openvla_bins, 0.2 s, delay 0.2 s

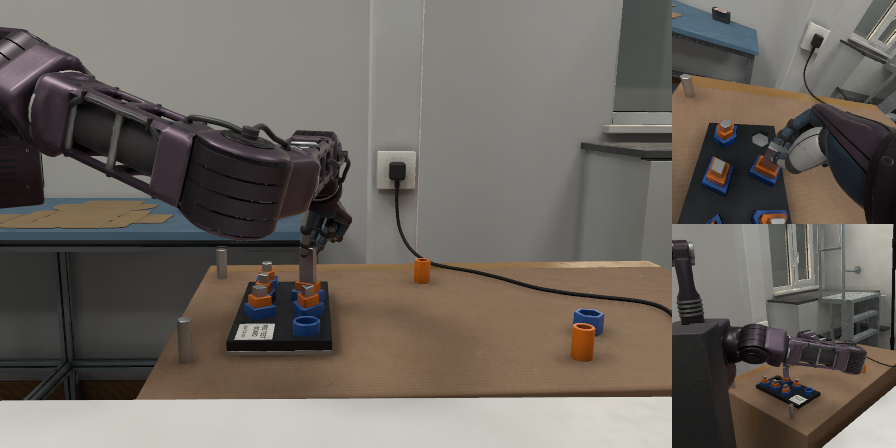R -42 39 947, -29 88 37, 49 -20 85, 6, tips 13 28 104, 20 47 105, 5 47 105, -9 36 47, -18 35 43. Base. Camera 321, 1 -98 -19

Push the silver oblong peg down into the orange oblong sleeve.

128 138 129 128 128 128 0 128 128 128 128 128 128 128 128 128 128 128 128 128 128 128 128 128 128
